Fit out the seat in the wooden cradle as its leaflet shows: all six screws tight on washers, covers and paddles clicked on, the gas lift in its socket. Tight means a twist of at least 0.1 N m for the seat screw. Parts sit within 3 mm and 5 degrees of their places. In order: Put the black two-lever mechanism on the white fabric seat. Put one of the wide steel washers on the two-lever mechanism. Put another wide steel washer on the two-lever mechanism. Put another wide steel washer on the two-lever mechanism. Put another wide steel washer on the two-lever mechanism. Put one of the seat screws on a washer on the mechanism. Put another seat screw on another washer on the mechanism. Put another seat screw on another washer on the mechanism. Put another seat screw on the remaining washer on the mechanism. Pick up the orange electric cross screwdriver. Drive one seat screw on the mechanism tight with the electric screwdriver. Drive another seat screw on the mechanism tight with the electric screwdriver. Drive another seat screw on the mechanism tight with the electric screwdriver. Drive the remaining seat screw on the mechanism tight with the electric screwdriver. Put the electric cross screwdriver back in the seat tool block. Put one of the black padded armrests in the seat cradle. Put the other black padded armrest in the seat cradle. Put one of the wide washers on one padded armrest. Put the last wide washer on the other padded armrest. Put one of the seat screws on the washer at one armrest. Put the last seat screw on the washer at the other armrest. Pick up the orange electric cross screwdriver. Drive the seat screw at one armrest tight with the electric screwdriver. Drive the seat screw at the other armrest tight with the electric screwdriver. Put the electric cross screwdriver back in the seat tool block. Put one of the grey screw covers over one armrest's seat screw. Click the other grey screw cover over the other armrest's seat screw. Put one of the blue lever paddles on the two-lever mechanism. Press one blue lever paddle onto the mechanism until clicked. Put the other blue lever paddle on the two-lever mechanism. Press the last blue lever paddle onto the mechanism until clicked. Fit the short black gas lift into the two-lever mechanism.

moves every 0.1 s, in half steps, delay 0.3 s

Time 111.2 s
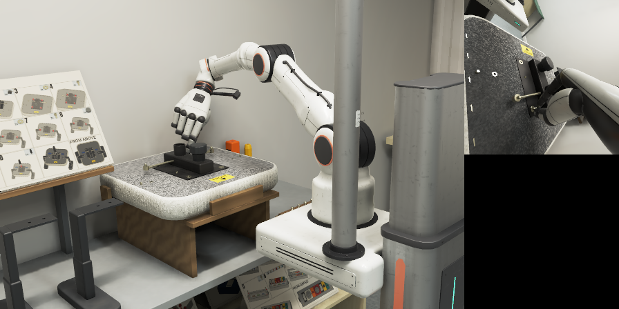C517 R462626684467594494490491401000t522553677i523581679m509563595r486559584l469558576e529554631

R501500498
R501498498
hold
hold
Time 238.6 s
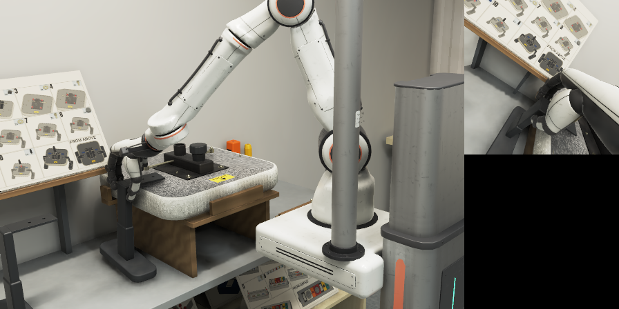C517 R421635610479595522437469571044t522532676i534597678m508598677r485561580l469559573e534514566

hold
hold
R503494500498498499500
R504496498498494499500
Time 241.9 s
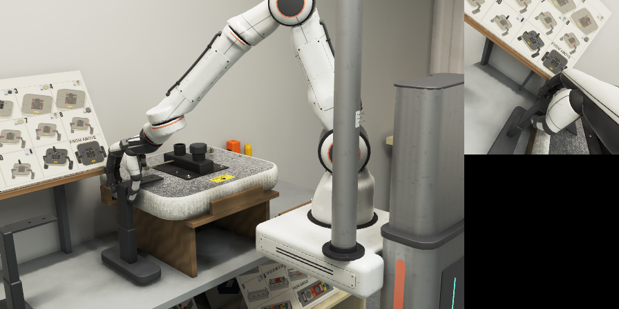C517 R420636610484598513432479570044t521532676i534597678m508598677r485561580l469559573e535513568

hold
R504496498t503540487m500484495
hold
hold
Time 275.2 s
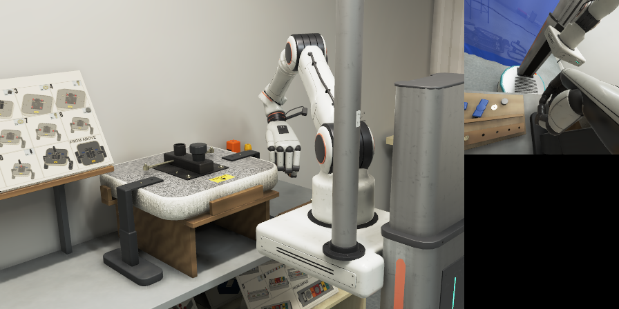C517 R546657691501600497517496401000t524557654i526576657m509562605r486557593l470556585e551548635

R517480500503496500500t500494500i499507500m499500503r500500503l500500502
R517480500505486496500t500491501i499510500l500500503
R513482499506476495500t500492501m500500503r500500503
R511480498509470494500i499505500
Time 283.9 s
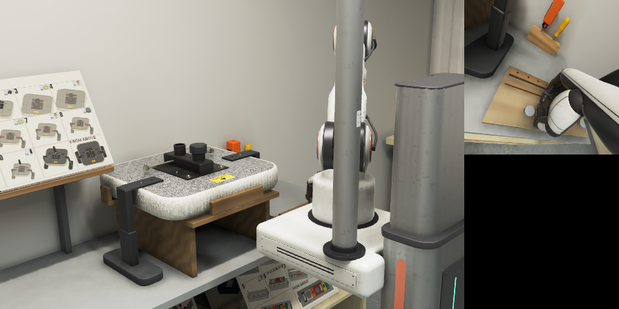C517 R572695700498600505456495590000t524551655i526582658m509561605r486557594l470556585e582540627

Rm500500495r500500496l501501496
Rm500500495r500500496l501501496
Rr500500496
Rm500500496r500501496l500501497
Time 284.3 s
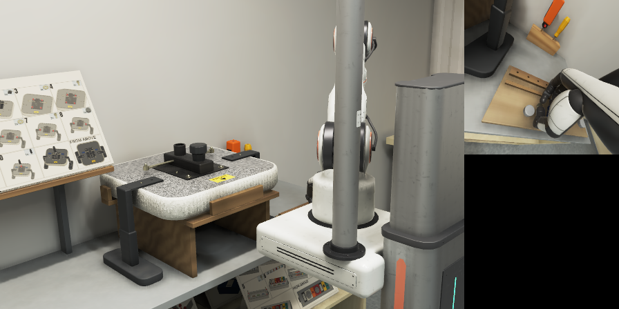C517 R573695700498600505456495590000t525550655i526582657m509561600r486557590l470556581e582540627

R498496499
R498492499m500502498r499502498l500501498
R498488499
R501486498m500501499r499502498
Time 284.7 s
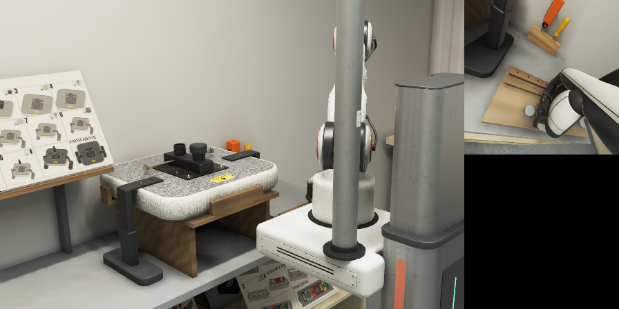C517 R573695700498600505456495590000t524550655i526582657m509561595r486557585l470557577e582540627

R501484498
R500486497
R498490499
hold
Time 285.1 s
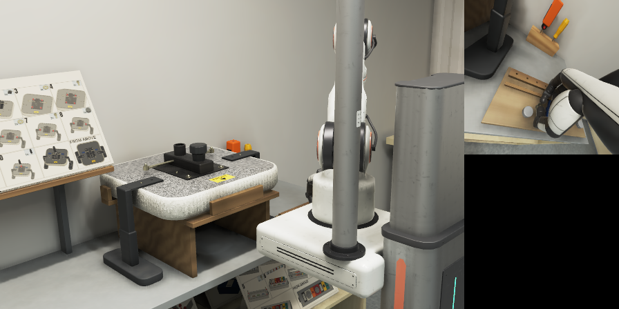C517 R573693700498600505456495590001t524550655i526582657m509563593r486559583l470558575e582538626

hold
hold
R498486499
R495470497
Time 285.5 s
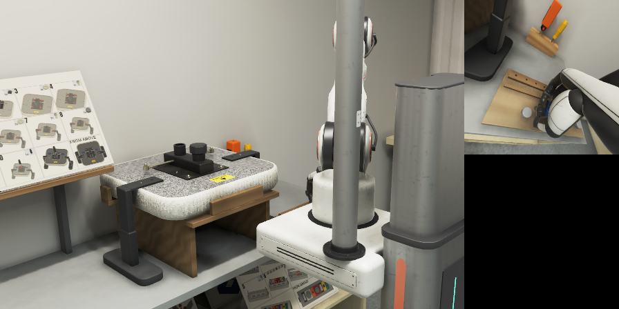C517 R572691700498600505456495590000t524550655i526582657m509563593r486560583l469558575e582537625

R480448493500496500500
R465430490500494500500
R453416486500492500500
R446408483500490500500
R441406483500490500500
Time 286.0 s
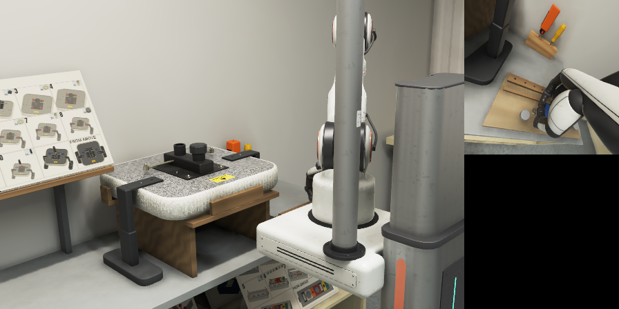C517 R570683699498600505454495589000t524550655i526582657m509563593r486560583l469558575e578530618

R438406483499490502500
R436410484497488500500
R434412482497488500500
R431414480498490503500
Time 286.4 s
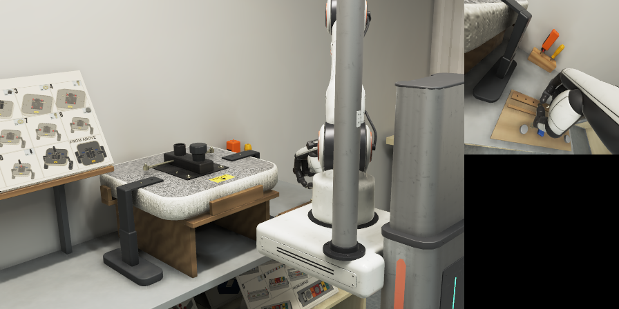C517 R558664696498600506449494586000t524550655i526582657m509563593r486560583l469558575e571518603

R428416481498490503500
R425420481499488502500
R419424479499488502500
R411434476497490500500
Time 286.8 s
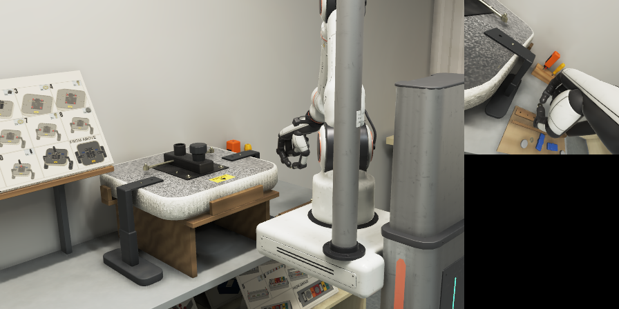C517 R544645692497600505442494582000t524550655i526582657m509563593r486560583l469558575e565512588

R406446477497490500500
R399462477499488502500
R397474476499488502500
R403484478499490502500
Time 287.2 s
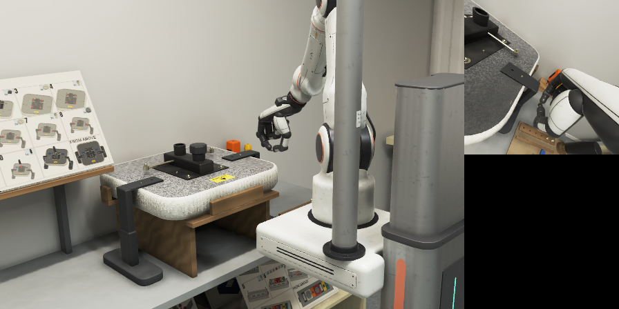C517 R526630687498600504436495577000t524550655i526582657m509563593r486560583l469558575e562509577

R413490480500492503500
R437496485499494504500
R464496492
R483496496
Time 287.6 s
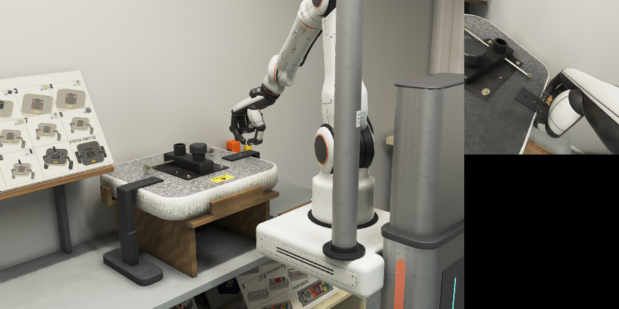C517 R505625682498600504430496572000t524550655i526582657m509563593r486560583l469558575e560509575

R497498498
hold
Rt501504498
hold
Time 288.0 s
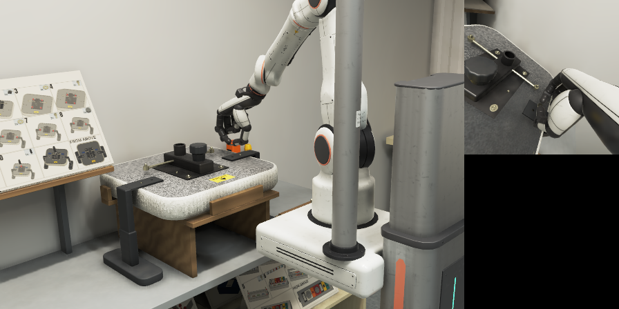C517 R497625680497600503429496570000t524550655i526582657m509563593r486560583l469558575e559509576

hold
hold
R503500500
hold
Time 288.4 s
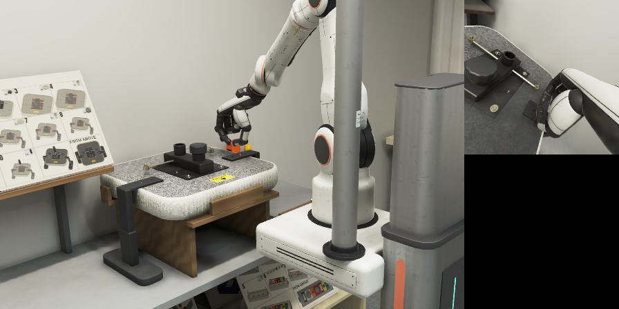C517 R497625680496600503429495570000t525550655i526582657m509563593r486560583l469558575e559509576

hold
hold
R500510500
R500524500
R501536498
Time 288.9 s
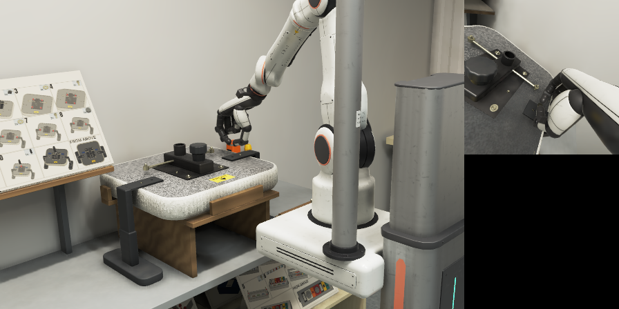C517 R498625680496600503429495570000t525550655i526582657m509563593r486560583l469558575e559509576

R501540498
R501532498
R501518498
R501506498
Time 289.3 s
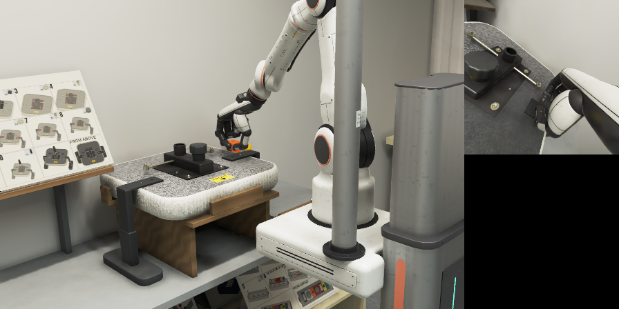C517 R497631680496600503429495570000t525550655i526582657m509563593r486560583l469558575e558510580

hold
hold
Rt501503499i500497499
Rt500501500i500499500
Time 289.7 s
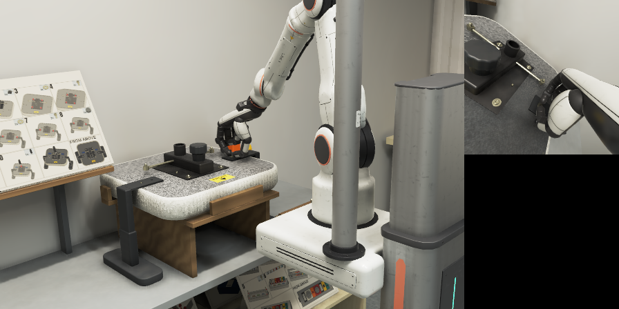C517 R497635680496600503429495570000t525550655i526582657m509563593r486560583l469558575e557511582

Rt500499500i500501500l500500501
Rt500498500i500502500l500500501
Rt500497500i500503500l501500500
Rt500498500i500504500m500500503r500499502l501499501
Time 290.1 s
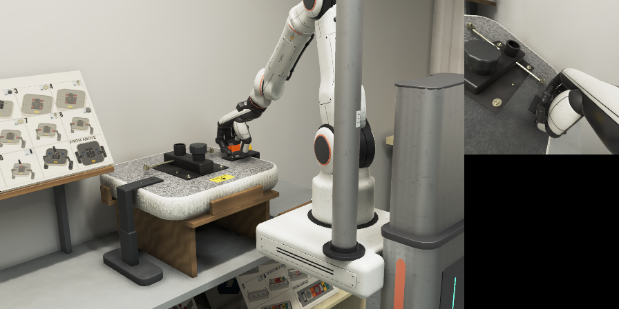C517 R497635680496600503429495570000t525550655i526582657m509563593r486560583l469558575e557511582

hold
hold
R500496500m500499503r500500503l500500502
R500486500
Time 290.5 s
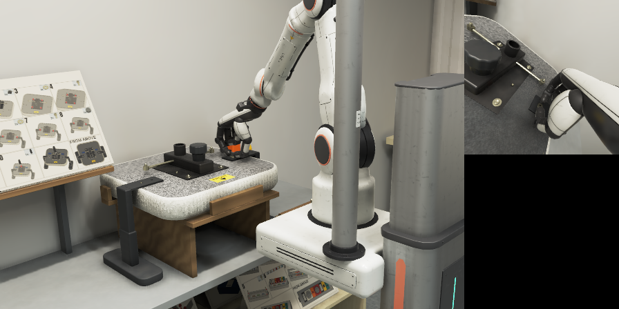C517 R497635680496600503429495570004t525548655i526585657m509562594r485559583l469558576e557511582

R501476498i500499500m500500505r500500503l501499503
R508468499m500500505r500500503l501498504
R519466501m500500505r500500503l501498504
R545470505500496500500m499500504r500500503l501500502
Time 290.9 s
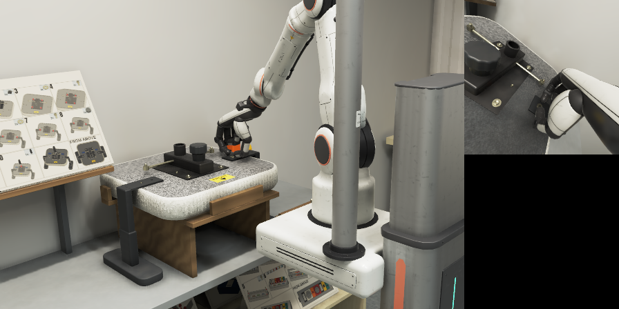C517 R497633680496600503429495570005t525548655i526586657m509561598r486559587l469557578e558510580

R572480509500494500500r500500503l501500502
R592492512500492500500l500500502
R603504514498490499500m500500501r500499502l500500502
R603522517498490499500i499500499
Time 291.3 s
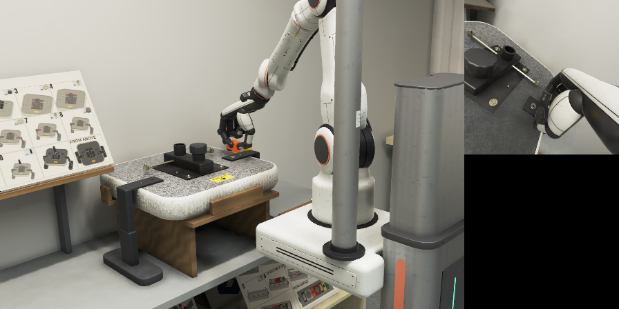C517 R502627681496600504428495570004t525548655i526586657m509561604r486558590l470555582e560510577

R598536521498490499500r500499501
R591550523498490499500r500499501
R584562523498490499500
R575574522498490499500
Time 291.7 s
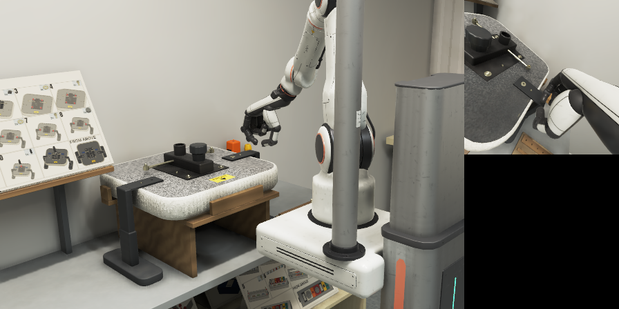C517 R523627684495600504424494564004t525548655i526586657m509561605r486558593l469555585e563510579

R568578522501492498500
R565582519501492498500
R560584519501490498500
R559586517501490498500
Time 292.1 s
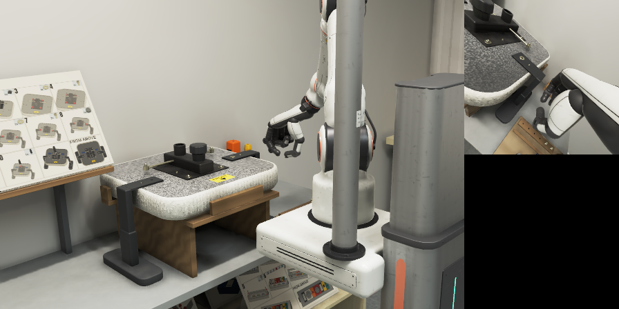C517 R543643691495600503418494557005t525548655i525586656m509561605r486557594l469555585e569516598

R558586515501490498500
R560584513501492498500
R560582513501492498500
R553574511503492500500i501500500
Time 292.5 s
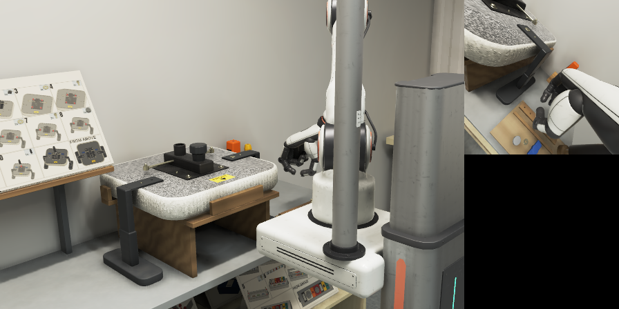C517 R555659695495600502415494552005t525548655i525586656m509561605r486557594l469555585e575523610

R546564508503494500500
R534544504
R520526502i499500500
hold
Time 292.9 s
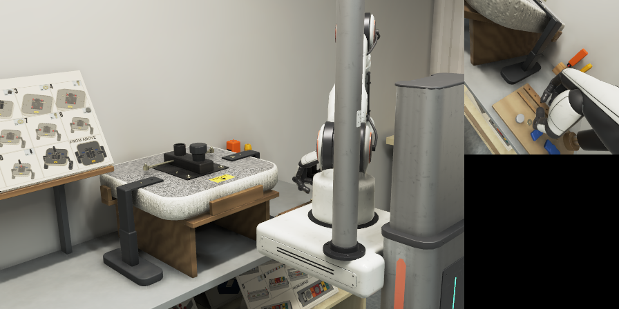C517 R569679698494600502411494545005t525548655i526586656m509561605r486557594l469555585e586539625

R501502498
hold
hold
hold
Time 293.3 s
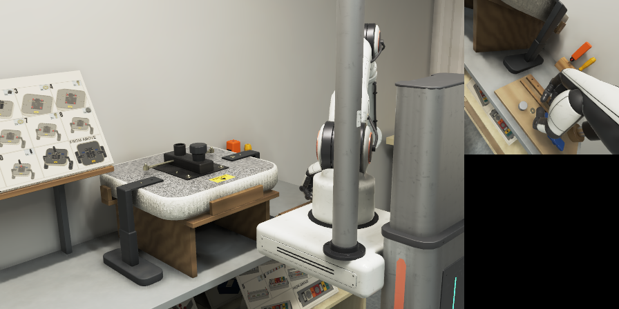C517 R573684699494600503411494545005t525548655i525586656m509561605r486557594l469555585e588541627

hold
R497496498
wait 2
R500498497
hold
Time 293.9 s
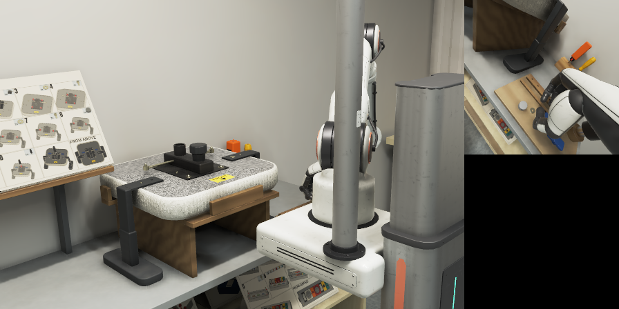C517 R572684699495600503411494545005t525548655i525586656m509561605r486557594l469555585e587541627

hold
R498506499
R500516497
R500530497
R500538497
R500538497
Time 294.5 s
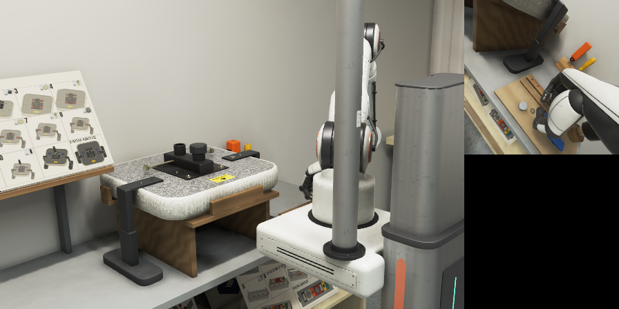C517 R572685699495600503411494545005t525548655i525586656m509561605r486557594l469555585e588542628

R500528500
R500518500
R500510497
R500504497
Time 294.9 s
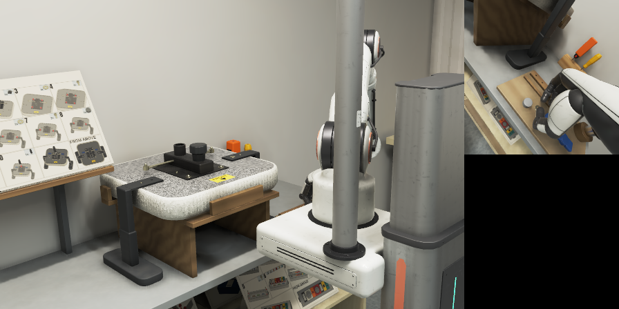C517 R572693699495600503411494545005t525548655i525586656m509561605r486557594l469555585e589548631

hold
hold
Rt500505500i501495500
hold
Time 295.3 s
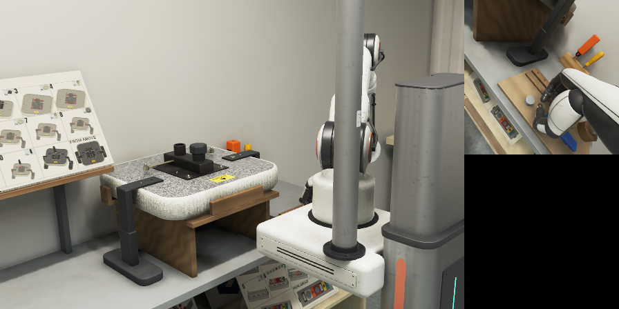C517 R572696699495600503411494545005t525548655i525586656m509561605r486557594l469555585e589549632

hold
Rt500499500
Rt500500499i500498499m500500499r500500499l501500499
Rt500502498i500496498m500500496r500500496l501501496
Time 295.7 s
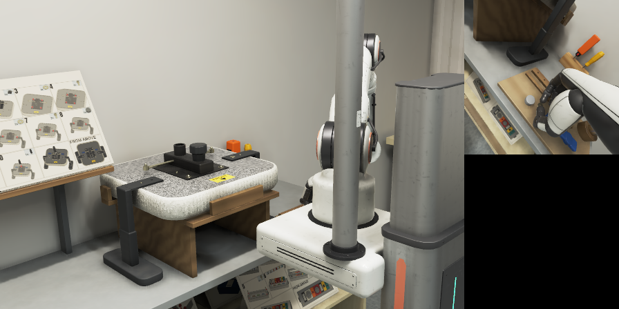C517 R572696699495600503411494545000t525551655i526583657m509561605r486557594l469555585e589549632

Rm500500495
Rt500503499m500500495r500500496l501501496
Rt500503499m500500495r500500496l501501496
Rm500500496r500500496
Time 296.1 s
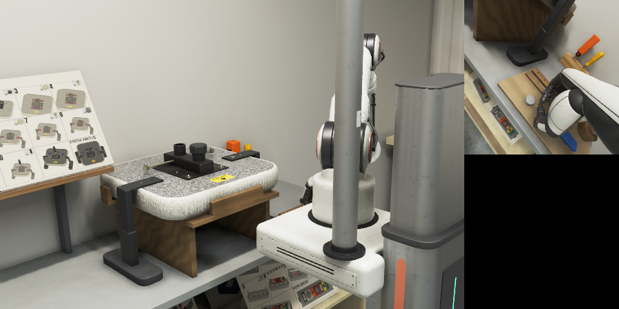C517 R572696699495600503411494545000t525550654i526582656m509562603r486557591l470556582e589549632

Rm500500496r500501496l500501497
R501498496m500500496r500501496l500501497
R503498492m500501496l500501497
R506498492i500497499r499502498
